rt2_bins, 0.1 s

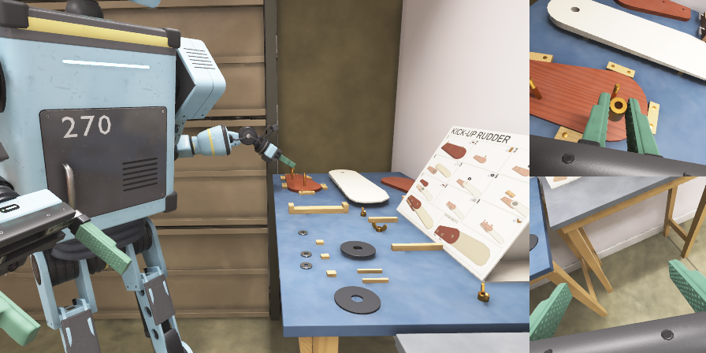R 449 -220 165, 74 35 -58, 43 -90 1, 110. L 47 703 103, 54 62 -57, 76 -65 1, 19. Base. Camera 789 -321 348, -64 74 -23, 76 65 -2

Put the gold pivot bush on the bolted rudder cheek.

0 128 128 128 128 128 128 0 133 133 128 128 128 128 254 128 128 128
